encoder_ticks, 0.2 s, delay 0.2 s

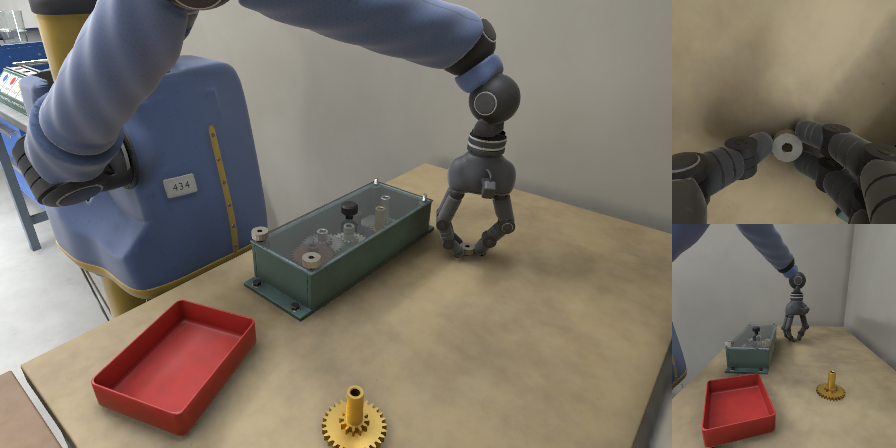R joints 130 -2 -114 91 -64 39 -28, 698 206 843, 0 -1 -100, -85 -52 0, 18, tips 0 -21 177, 15 19 178, -15 20 178. Torso joints 354. Base. Camera 1000 -501 1283, -58 65 -48, 74 67 0
3526,2029,748,3088,1322,2493,1731,18,0,-21,177,15,19,178,-15,20,178,354,0,0,2048

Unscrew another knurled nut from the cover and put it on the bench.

3533,2030,750,3086,1318,2502,1725,33,0,-29,176,15,27,178,-15,27,178,354,0,0,2048
